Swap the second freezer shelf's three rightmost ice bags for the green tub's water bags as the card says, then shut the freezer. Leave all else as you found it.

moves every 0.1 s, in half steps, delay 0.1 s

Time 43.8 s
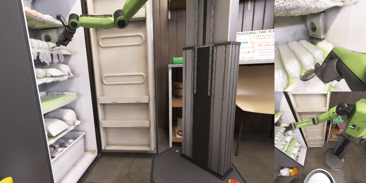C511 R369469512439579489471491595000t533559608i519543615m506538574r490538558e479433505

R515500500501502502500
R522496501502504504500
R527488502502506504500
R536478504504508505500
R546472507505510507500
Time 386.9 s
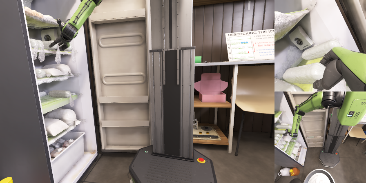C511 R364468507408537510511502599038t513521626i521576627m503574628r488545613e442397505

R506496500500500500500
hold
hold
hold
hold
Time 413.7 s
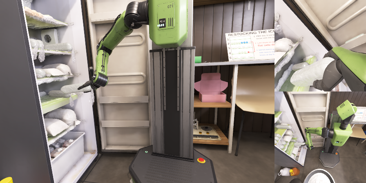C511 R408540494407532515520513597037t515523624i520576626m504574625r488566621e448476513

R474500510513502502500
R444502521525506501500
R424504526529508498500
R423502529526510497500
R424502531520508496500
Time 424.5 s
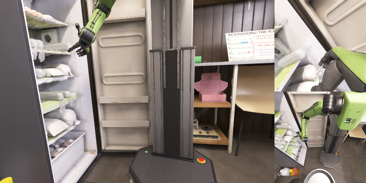C511 R400476500411536527530503595062t515508624i521585626m504585625r487585621e451412510

R500460500e502458499
R500468500e502464499
R500476500e502476499
R500486500e500486500
hold
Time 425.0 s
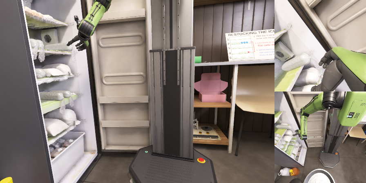C511 R400469500411537527530503595062t515508624i521585626m504585625r487585621e451405510

hold
hold
R500500527502496501500
R499500554502494501500
R498500571502492501500
R496500572502492501500
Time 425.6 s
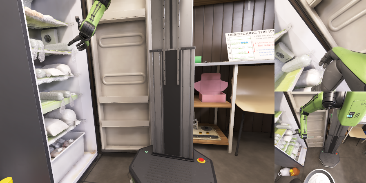C511 R399469507410535525528502596062t515508624i521585626m504585625r487585621e451399514

R493502571502494499500
R490502565502496499500
R488502558502498499500
R486502552502500499500
R482504547502500499500
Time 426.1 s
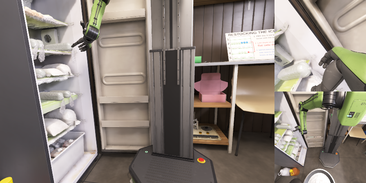C511 R396469524409535522523500597062t515508624i521585626m504585625r487585621e451392517

R479502542502500499500
R474502531
R472502519502500499500
R481500508
hold
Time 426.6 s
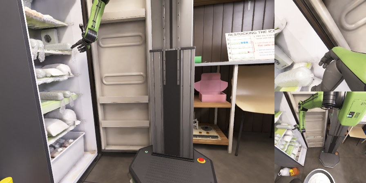C511 R390470532409534522523499597062t515508624i521585626m504585625r487585621e450392517

hold
hold
hold
R490500503500500500500
R480500504500498500500
R476500505
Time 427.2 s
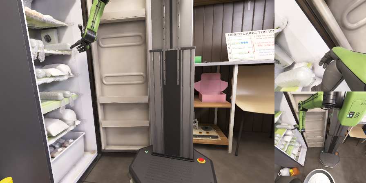C511 R388470532408534522522498597062t515508624i521585626m504585625r487585621e450392517

R476500505498496499500
R476500505
R477498507499496498500
R477500507
R477500507499498498500
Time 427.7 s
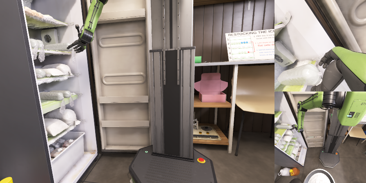C511 R382470534408535518519499598062t515508624i521585626m504585625r487585621e448392515

R476500505498498499500
R478498504498496499500
R486498502
hold
hold
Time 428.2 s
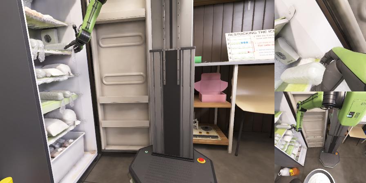C511 R377470535408536516517500599062t515508624i521585626m504585625r487585621e447392514

hold
Rr500496500
Rr498498501
Rr498494500
Rr499494500
Rr499494499
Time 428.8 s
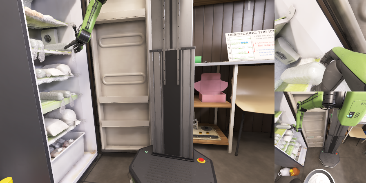C511 R377470535408536516517500599062t515508624i521585626m504585625r485579622e447392514

Rr500495499
Rr500495499
Rr500495499
Rr500495499
Rr501495499
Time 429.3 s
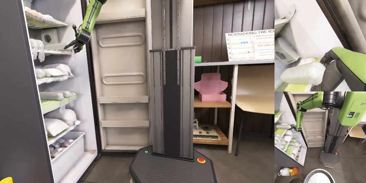C511 R377470535408536516517500599062t515508624i521585626m504585625r485571620e447392514

Rr501495499
Rr501495499
Rr500496499
Rr500496499
Rr500496499
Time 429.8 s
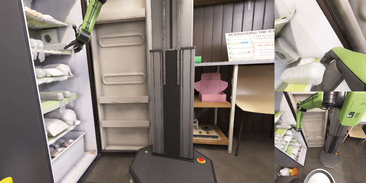C511 R377470535408536516517500599062t515509624i521585626m504585625r486565619e447392514

hold
Rr501497500
Rr501497500
Rr501497500
Rr500496499
Rr500496499
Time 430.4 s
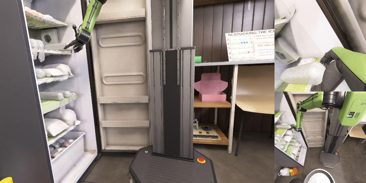C511 R377470535408536516517500599062t515508624i521585626m504585625r487560618e447392514

Rr500496499
Rr501496499
Rr501496499
Rr501496499
Rr501496499
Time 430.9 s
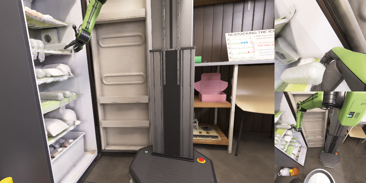C511 R377470535408536516517500599062t515508624i521585626m504585625r488553616e447392514

Rr500496499
Rr500496498
Rr500496498
Rr501496498
Rr501497499
